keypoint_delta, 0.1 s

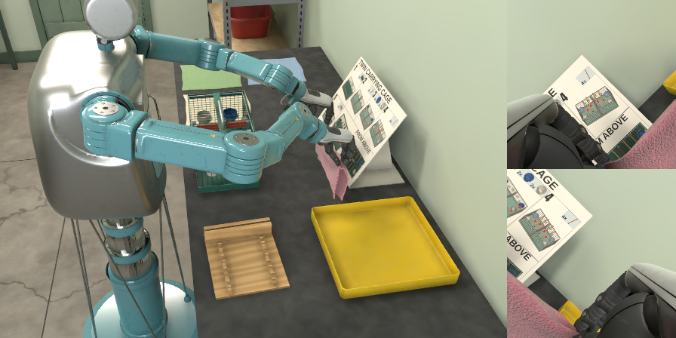R 248 852 1169, 24 97 5, 95 -24 19, 2, tips 16 34 125, 22 51 126, 8 51 125. L 219 853 1357, 24 97 3, -96 24 -11, 0, tips 15 -32 125, 21 -48 125, 3 -45 125. Base. Camera 1855, 0 60 80, 100 1 0

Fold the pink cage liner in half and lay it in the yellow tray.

R500500501504499501496501499t504537481i496474486m497488493 L500500501500500500500500500t505462482i496522488m502510494 B501442500
